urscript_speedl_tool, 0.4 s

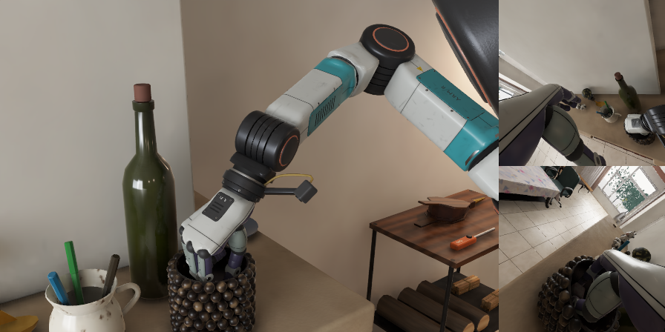R -47 383 605, -3 100 8, -74 3 -67, 7, tips 15 27 122, 16 64 123, 7 33 70, -8 29 65, -17 31 57. L -20 -20 529, 0 100 0, 98 0 -19, 93, tips 15 10 122, 21 -103 119, 4 -105 123, -13 -106 119, -28 -102 98. Camera 450, 0 32 95, 100 0 0

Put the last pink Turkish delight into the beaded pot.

speedl(in_tool([-0.001, 0.000, -0.006, 0.00, 0.00, 0.00]), a=5) # right
rq_move(217) # right
set_thumb([-0.001, -0.012, 0.001]) # right
set_index([-0.003, 0.015, 0.003]) # right
set_middle([0.000, 0.002, 0.014]) # right
set_ring([0.000, 0.003, 0.013]) # right
set_little([-0.002, -0.001, 0.013]) # right
speedl(in_tool([0.000, 0.000, 0.000, 0.00, 0.00, 0.00]), a=5) # left
rq_move(0) # left
set_thumb([0.000, 0.000, 0.000]) # left
set_index([0.000, 0.000, 0.000]) # left
set_middle([0.000, 0.000, 0.000]) # left
set_ring([0.000, 0.000, 0.000]) # left
set_little([0.000, 0.000, 0.000]) # left
